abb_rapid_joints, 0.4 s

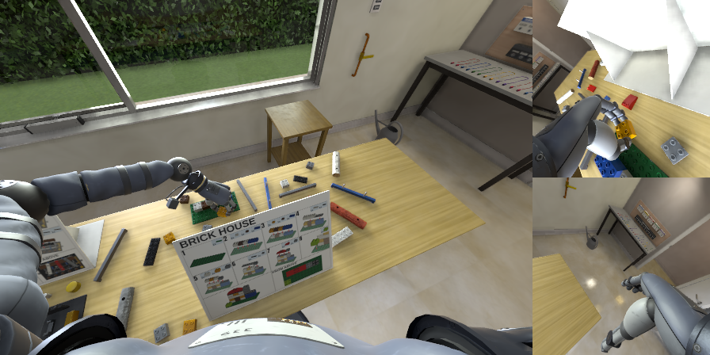R joints -7 125 -9 68 111 -55 29, 477 -698 487, 0 0 -100, 69 -72 0, 96, tips 15 -12 123, 21 106 124, 4 106 125, -13 107 122, -28 104 102. L joints 69 48 -99 91 113 -48 -74, 461 162 77, 0 1 -100, 16 99 1, 25, tips 14 -26 124, 24 -66 125, 5 -66 125, -10 -43 56, -22 -42 51. Torso joints 772. Base. Head 0 52. Camera 126 0 697, 62 0 -78, 0 -100 0
T_ROB_R: MoveAbsJ [-7.5,125.0,-8.7,67.9,111.4,-55.3,28.8], vmax, fine, tool0;
T_ROB_R: g_MoveTo 96.0;
T_ROB_R: Set_thumb [15.0,-12.0,123.1];
T_ROB_R: Set_index [21.1,105.7,124.2];
T_ROB_R: Set_middle [4.0,106.2,125.3];
T_ROB_R: Set_ring [-12.5,106.7,121.6];
T_ROB_R: Set_little [-28.1,104.4,102.2];
T_ROB_L: MoveAbsJ [69.1,47.7,-99.5,90.9,113.4,-48.3,-73.5], vmax, fine, tool0;
T_ROB_L: g_MoveTo 25.1;
T_ROB_L: Set_thumb [14.2,-26.1,123.9];
T_ROB_L: Set_index [24.0,-66.0,125.3];
T_ROB_L: Set_middle [5.2,-66.5,125.1];
T_ROB_L: Set_ring [-10.0,-43.3,55.6];
T_ROB_L: Set_little [-21.9,-41.7,50.9];
Set_torso [772.0];
Set_base [0.0,0.0,0.0];
Set_head [0.1,51.6];

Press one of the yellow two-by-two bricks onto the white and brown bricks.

T_ROB_L: MoveAbsJ [70.9,51.7,-103.2,95.7,107.0,-36.3,-55.0], vmax, fine, tool0;
T_ROB_L: g_MoveTo 10.0;
T_ROB_L: Set_thumb [20.2,-65.7,105.4];
T_ROB_L: Set_index [20.7,-44.6,117.1];
T_ROB_L: Set_middle [5.1,-46.5,116.1];
T_ROB_L: Set_ring [-10.4,-42.9,55.7];
T_ROB_L: Set_little [-21.4,-41.5,51.2];
